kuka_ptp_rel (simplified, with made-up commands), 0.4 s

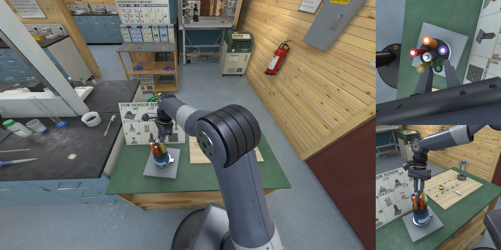R joints -63 46 63 18 72 -94, 252 524 232, -25 14 -96, 48 88 0, 24. Torso joints 551. Base. Head 33 49. Camera 6 198 774, 56 36 -75, 54 -84 0

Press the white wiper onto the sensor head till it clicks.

PTP_REL {A1 0.03, A2 -0.25, A3 -0.44, A4 -0.07, A5 0.67, A6 0.20}
